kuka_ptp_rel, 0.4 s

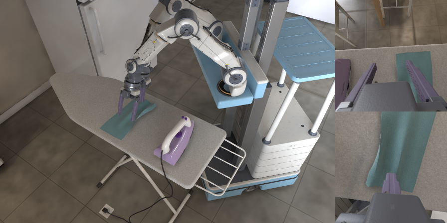R joints -23 43 109 18 18 -42, 701 20 934, 14 16 -98, 76 -65 0, 0. L joints -9 36 103 -45 34 93, 789 199 1029, 31 35 -88, 73 -68 -1, 67. Torso joints 793. Camera 731 1100 2035, -10 -66 -75, -98 19 -3

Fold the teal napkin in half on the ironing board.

R: PTP_REL {A1 -2.84, A2 5.60, A3 -5.83, A4 -1.79, A5 -0.16, A6 4.50}
R: GRIP(0.1)
L: PTP_REL {A1 9.70, A2 -13.53, A3 9.75, A4 21.42, A5 2.97, A6 -29.20}
